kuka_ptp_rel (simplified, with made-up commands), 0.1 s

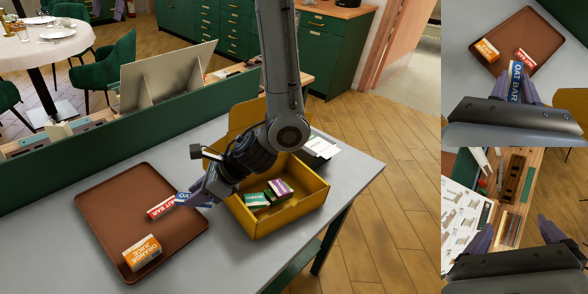R joints 55 22 -55 80 -72 -23 -127, 571 -22 369, 20 46 -86, 95 -30 6, 94. L joints -27 74 -74 69 52 9 -91, 110 623 133, 64 -4 -77, -6 -100 0, 30. Torso joints 774. Base. Camera -7 1041 628, 10 -77 -63, -99 -13 0

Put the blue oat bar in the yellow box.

L: PTP_REL {A1 -1.63, A2 -1.85, A3 -0.82, A4 -2.37, A5 3.22, A6 2.61, A7 -1.77}
L: GRIP(28.2)
